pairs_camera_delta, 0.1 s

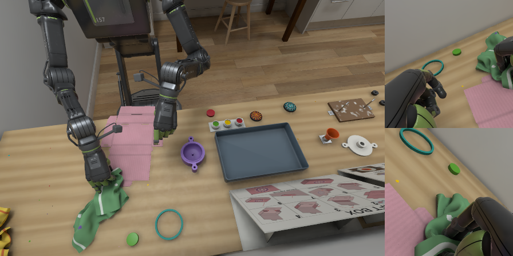R -302 188 735, 2 57 82, 31 78 -55, 2, tips 16 30 124, 22 48 125, 4 48 126, -12 47 122, -28 90 109. L -133 21 704, -34 57 75, -9 -81 57, 36, tips 15 -12 112, 16 -82 113, 6 -44 74, -10 -40 66, -21 -39 60. Base. Camera 749, 0 -51 -86

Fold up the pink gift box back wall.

R: position x=+0 y=+1 z=+2 rotation rx=+0.2 ry=+0.0 rz=+0.0 grip=-2 thumb thumb_x=+1 thumb_y=+15 thumb_z=-4 index index_x=-2 index_y=-10 index_z=-4 middle middle_x=+0 middle_y=-5 middle_z=-3 ring ring_x=+0 ring_y=+1 ring_z=+0 little little_x=+0 little_y=+0 little_z=+0 | L: position x=+0 y=+0 z=+0 rotation rx=+0.0 ry=+0.0 rz=+0.0 grip=+1 thumb thumb_x=+0 thumb_y=+0 thumb_z=+1 index index_x=+0 index_y=+0 index_z=+0 middle middle_x=+0 middle_y=+0 middle_z=+0 ring ring_x=+0 ring_y=+0 ring_z=+0 little little_x=+0 little_y=+0 little_z=+0 | base forward=+0 left=+0 turn_left=+0.0
